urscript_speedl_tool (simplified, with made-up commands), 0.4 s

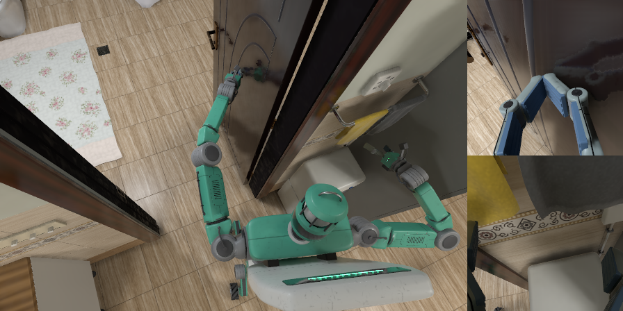R 718 1106 516, -31 47 83, 92 38 12, 116. L 109 1181 952, 30 38 88, 95 -10 -28, 0. Base. Camera 2237, 7 92 38, 100 -7 0

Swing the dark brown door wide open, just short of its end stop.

right: speedl(in_tool([0.000, 0.000, 0.000, 0.00, 0.00, 0.00]), a=5)
right: rq_move(0)
left: speedl(in_tool([0.009, 0.030, 0.029, 0.00, 0.03, -0.04]), a=5)
left: rq_move(255)
set_base([0.000, 0.000, 0.000])
